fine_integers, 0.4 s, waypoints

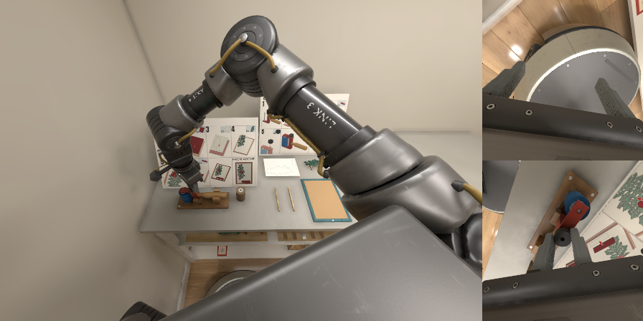R 488 18 932, 0 0 -100, 91 41 0, 26. L 114 250 378, 12 -23 -97, 36 -89 26, 110. Head -22 49. Camera 122 -29 1446, 61 -25 -75, -37 -93 0
48814,1809,93232,17003,26403,-22,2567,11406,25040,37812,28333,5585,1020,11000,-3811,8486

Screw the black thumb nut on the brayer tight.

48774,1781,93306,25140,18847,10,1856,11446,25032,37807,28343,5565,1012,11000,-3808,8487
